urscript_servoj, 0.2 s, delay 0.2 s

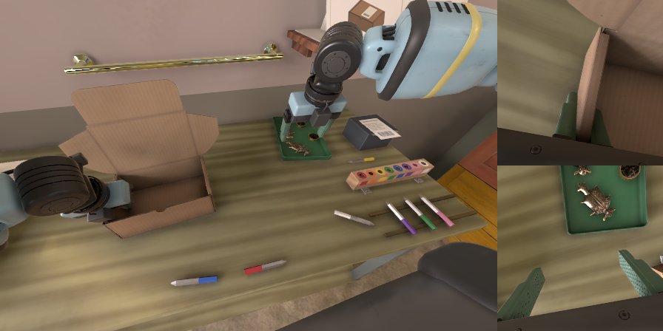R joints 152 50 -112 105 94 -79 61, 561 -279 145, 24 -5 -97, -14 -99 1, 96. L joints 125 48 -99 114 63 -74 73, 559 214 23, 40 1 -91, 3 -100 0, 9. Torso joints 289. Base. Head -17 46. Camera 226 -24 431, 67 -20 -72, -29 -96 0
servoj([2.6510, 0.8751, -1.9520, 1.8400, 1.6346, -1.3782, 1.0642]) # right
rq_move(33) # right
servoj([2.1737, 0.8365, -1.7346, 1.9975, 1.1023, -1.2831, 1.2807]) # left
rq_move(234) # left
set_torso([0.289])
set_base([0.000, 0.000, 0.0000])
set_head([-0.2977, 0.8013])

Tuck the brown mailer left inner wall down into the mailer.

servoj([2.6519, 0.9572, -1.9773, 1.6869, 1.6327, -1.3873, 0.8954]) # right
rq_move(0) # right
servoj([2.2564, 0.8724, -1.7240, 1.9870, 1.2382, -1.3147, 1.1912]) # left
rq_move(182) # left
set_base([0.000, 0.000, 0.0002])
